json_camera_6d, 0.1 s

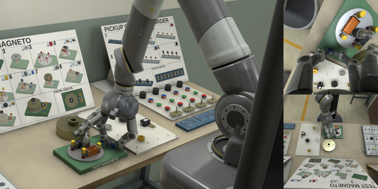R -88 147 1489, -18 89 42, -95 -27 18, 11, tips 0 -18 176, 30 116 164, 0 16 178, -30 116 164. Camera 778, 11 -91 -40
{"arm": {"position": [-0.088, 0.147, 1.489], "rotation": [-0.273, 0.361, -0.892, -0.945, -0.274, 0.178], "gripper": 0.011, "thumb": [0.000, -0.018, 0.176], "index": [0.030, 0.116, 0.164], "middle": [0.000, 0.016, 0.178], "ring": [-0.030, 0.116, 0.164]}}

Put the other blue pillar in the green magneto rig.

{"arm": {"position": [-0.088, 0.147, 1.489], "rotation": [-0.272, 0.361, -0.892, -0.945, -0.275, 0.177], "gripper": 0.012, "thumb": [0.000, -0.019, 0.176], "index": [0.030, 0.115, 0.164], "middle": [0.000, 0.017, 0.178], "ring": [-0.030, 0.116, 0.164]}}
